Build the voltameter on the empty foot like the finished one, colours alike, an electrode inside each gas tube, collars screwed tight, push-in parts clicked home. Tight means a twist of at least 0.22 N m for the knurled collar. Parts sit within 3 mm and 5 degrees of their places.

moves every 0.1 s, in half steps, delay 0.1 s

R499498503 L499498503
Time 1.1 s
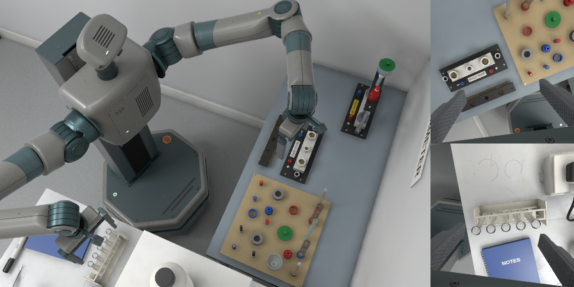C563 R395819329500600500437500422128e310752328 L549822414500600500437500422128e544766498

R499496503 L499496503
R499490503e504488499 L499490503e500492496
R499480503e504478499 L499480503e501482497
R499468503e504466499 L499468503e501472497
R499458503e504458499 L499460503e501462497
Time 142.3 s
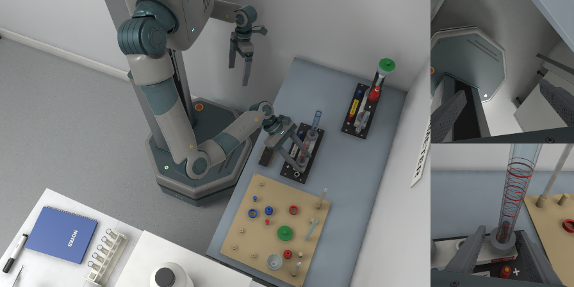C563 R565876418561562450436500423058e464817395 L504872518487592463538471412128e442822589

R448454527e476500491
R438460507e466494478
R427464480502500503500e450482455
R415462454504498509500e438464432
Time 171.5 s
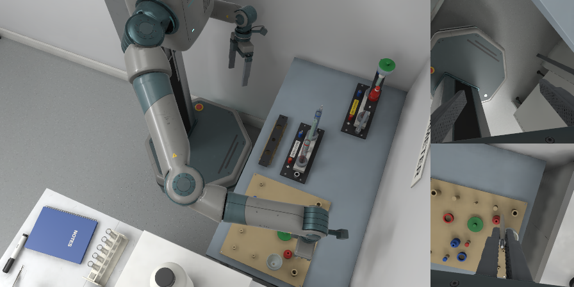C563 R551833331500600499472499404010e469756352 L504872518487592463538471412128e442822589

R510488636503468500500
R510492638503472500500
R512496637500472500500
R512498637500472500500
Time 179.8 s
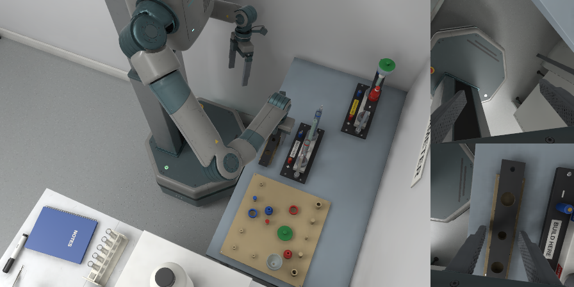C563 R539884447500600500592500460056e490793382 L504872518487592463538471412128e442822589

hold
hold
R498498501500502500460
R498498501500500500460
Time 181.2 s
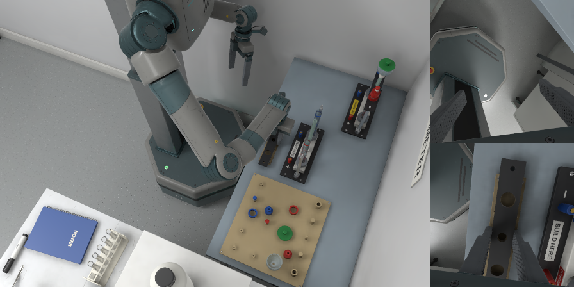C563 R539886447500600500591500460035e490794383 L504872518487592463538471412128e442822589

R500430500e513466480
R500402500e518454474
R503380498e523444470
R508372497e525442473
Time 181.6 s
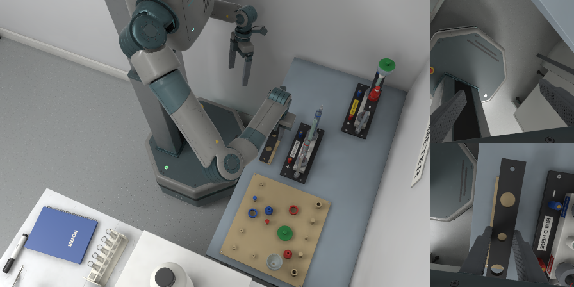C563 R539873447500600500591500460035e491790380 L504872518487592463538471412128e442822589

R514368495e529438475
R520368493e531434479
R524370489
R532372486
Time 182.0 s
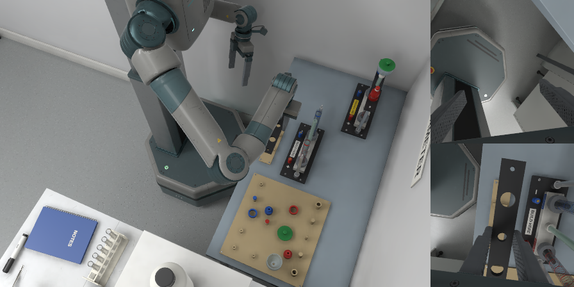C563 R542851446500600500591500459035e496779375 L504872518487592463538471412128e442822589

R539376482
R550380480
R562388475
R573398470
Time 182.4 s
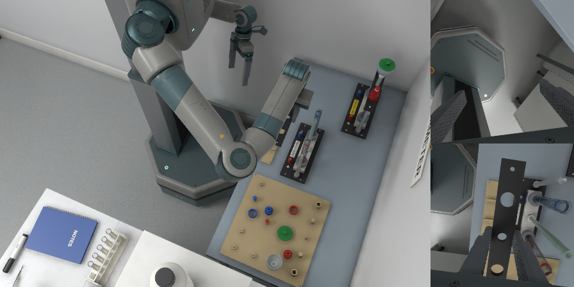C563 R549830443500600500591500460035e501767373 L504872518487592463538471412128e442822589

R585414466
R590432464
R579464468
R559492475
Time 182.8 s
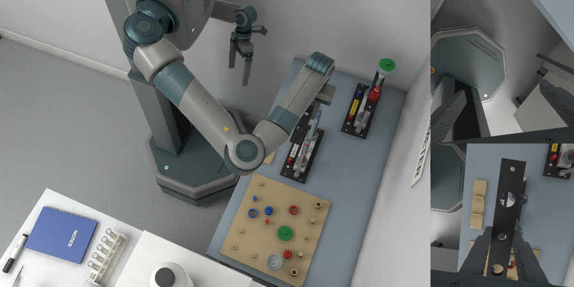C563 R564816437499600501591501460035e507757373 L504872518487592463538471412128e442822589

R533516485
R515528493
R502524499
R498512501
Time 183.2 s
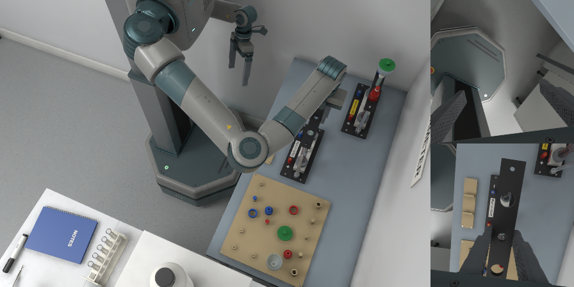C563 R570819434500600500591501460035e509756375 L504872518487592463538471412128e442822589

hold
hold
hold
R498506501
R497514502
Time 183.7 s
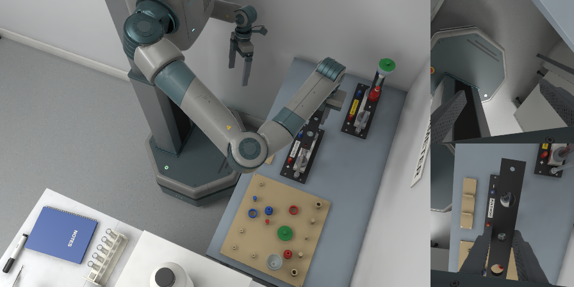C563 R570820434500600500591500460035e509757375 L504872518487592463538471412128e442822589

R497518502
R498516501
R498510501
hold
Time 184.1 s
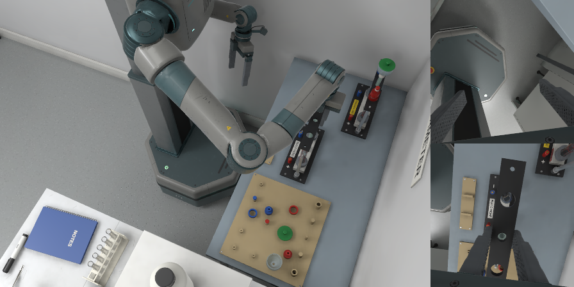C563 R570823434500600500591500460035e509759375 L504872518487592463538471412128e442822589

hold
hold
R498512501
R498526501
R498536501
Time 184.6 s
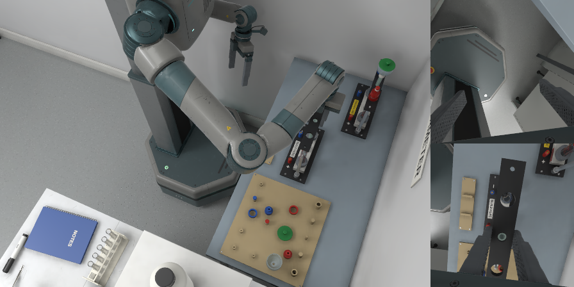C563 R570824434500600500591500460035e508760376 L504872518487592463538471412128e442822589

R498538501
R498532501
R498522501
R498510501
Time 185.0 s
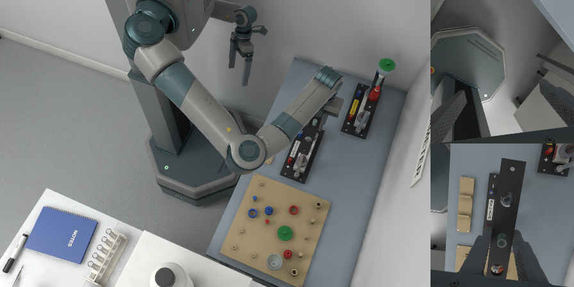C563 R570831434500600500591500459035e508763376 L504872518487592463538471412128e442822589

R498506501
hold
hold
R498502501
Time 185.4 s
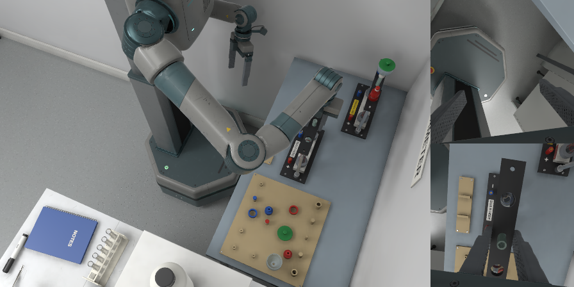C563 R570831434500600500591500460035e508763377 L504872518487592463538471412128e442822589

R498498501e500494497
R498494501
R498492501
R496494501
R496500501
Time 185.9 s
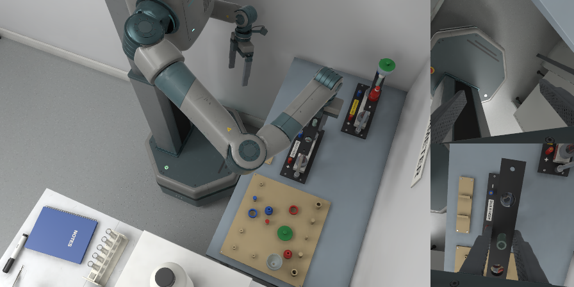C563 R570831434500600500591500460035e508763376 L504872518487592463538471412128e442822589

R497504500
R498508501
hold
hold
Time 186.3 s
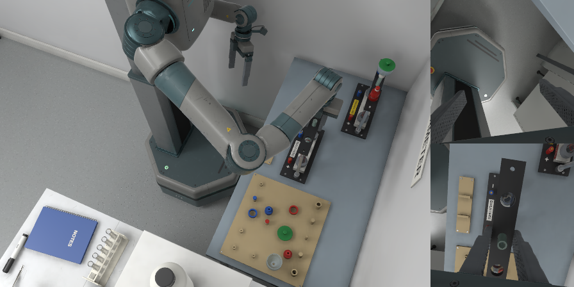C563 R570832434500600500591500459035e508763376 L504872518487592463538471412128e442822589

hold
hold
R498510501
R498524501
R498538501
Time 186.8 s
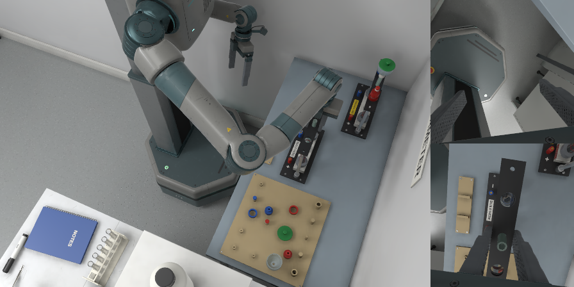C563 R570833434500600500591500460035e508763376 L504872518487592463538471412128e442822589

R498544501
R498538501
R498528501
R498514501
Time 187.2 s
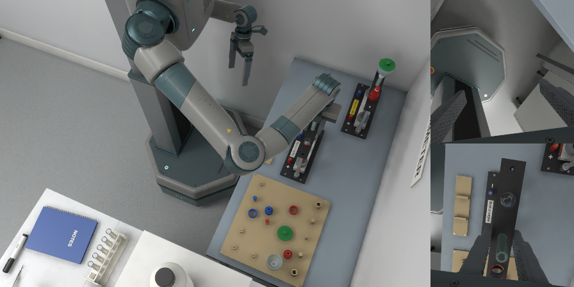C563 R570840434500600500591500460035e507767378 L504872518487592463538471412128e442822589

hold
hold
R498500501500500500516
hold
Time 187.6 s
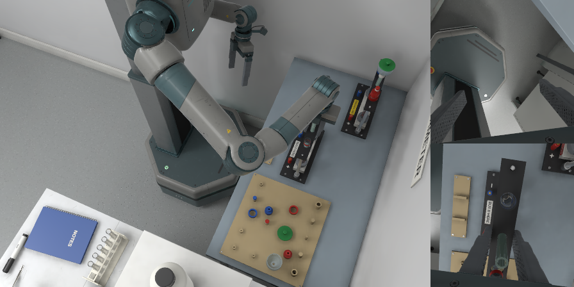C563 R570842434500600500591500460035e507768378 L504872518487592463538471412128e442822589

hold
hold
R498494501
R498480501
R498460501
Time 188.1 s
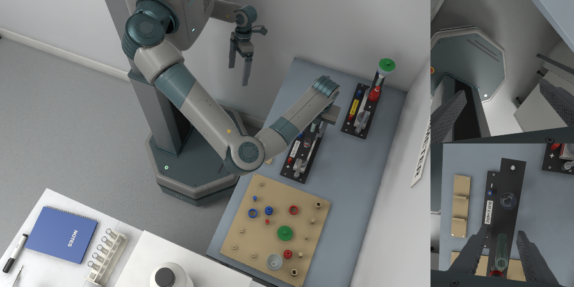C563 R570842434500600500591500460051e507768378 L504872518487592463538471412128e442822589

R498432501
R498408501
R497398500
R496404498
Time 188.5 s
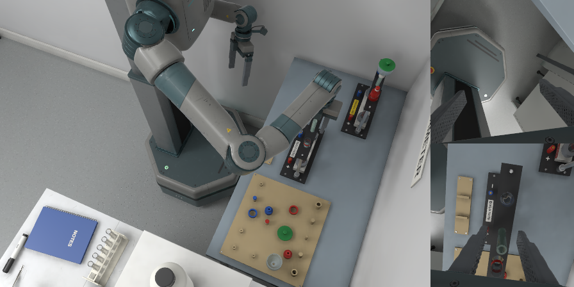C563 R570832434500600500591500459051e507764376 L504872518487592463538471412128e442822589

R485430487500506500500e494462479
R473462471500512500500e477476470
R450496445500522500500
R432524424500532500503
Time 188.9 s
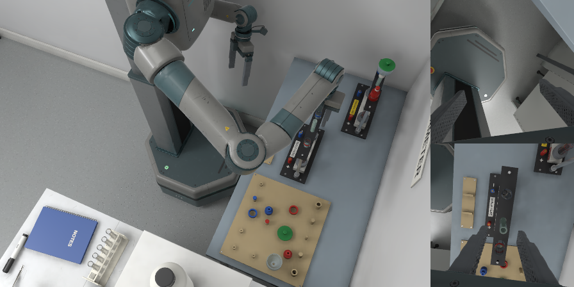C563 R568819432500600500590500457051e507757373 L504872518487592463538471412128e442822589

R419542411500536500500
R416554406500536500500
R417560408500532500500
R420564408500530500500
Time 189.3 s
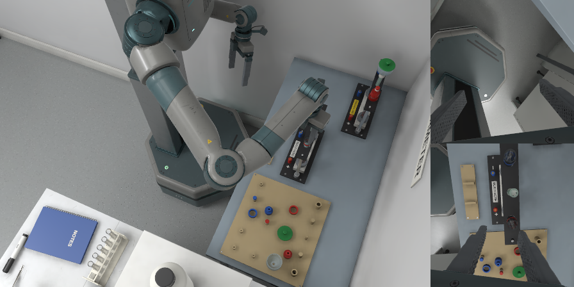C563 R556825418501600500580499440054e491760363 L504872518487592463538471412128e442822589

R421568409500528500500
R422570411498528501500
R420574412498528501500
R422576414500528500500e402504474
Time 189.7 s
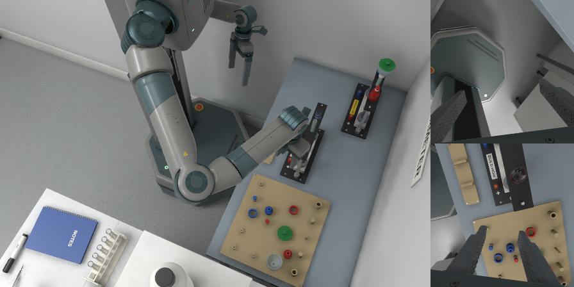C563 R542837402501600500568500427054e471763355 L504872518487592463538471412128e442822589

R423580415500528500500
R427582417500528500500
R429586421500530500500
R435590424500530500500
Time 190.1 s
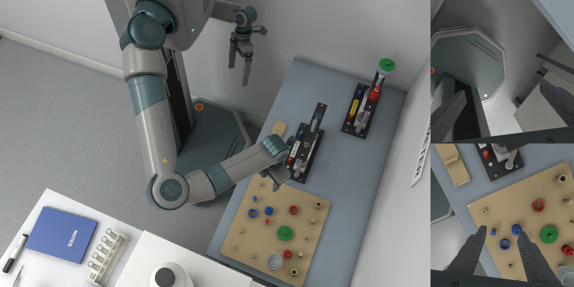C563 R529851387500600500555500417054e454764351 L504872518487592463538471412128e442822589

R441598432497530500500
R449600443497526500500
R464586462
R480564480500508500500
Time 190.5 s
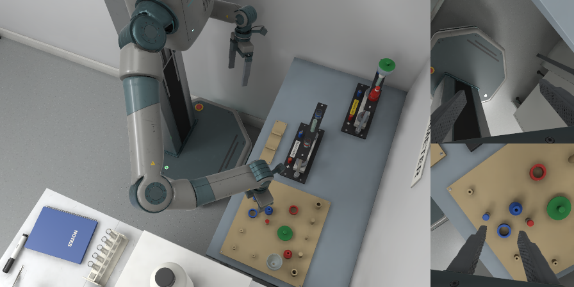C563 R518868375500600500540500408054e444767351 L504872518487592463538471412128e442822589

R492536493
R497516500
hold
hold
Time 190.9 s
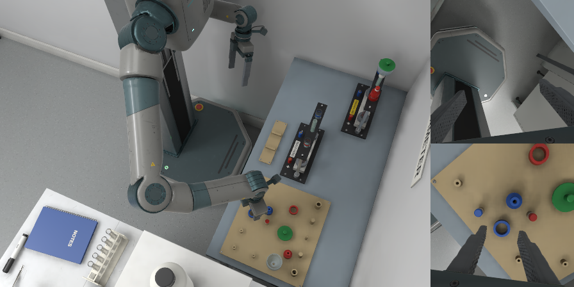C563 R516877372500600500536500407054e443770352 L504872518487592463538471412128e442822589

hold
R500508503
R500518503
R498532504
R498540504
